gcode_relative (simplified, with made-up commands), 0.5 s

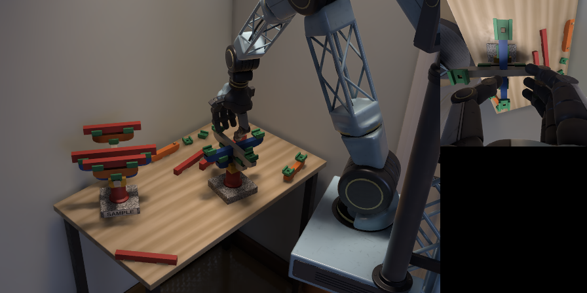R 555 -241 236, 14 -8 -99, 85 -51 15, 42, tips 0 -35 176, 30 31 178, 0 31 178, -30 31 178. Camera -102 1186 1226, 36 -74 -56, -89 -45 1

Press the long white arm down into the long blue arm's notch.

G91 G1 X0.0 Y0.0 Z8.1 A0.0 B0.0 C0.0 S55.6
M100 (thumb) 0.0 -7.9 0.3
M100 (index) 0.0 8.7 0.6
M100 (middle) 0.0 9.6 0.7
M100 (ring) 0.0 7.9 -0.1
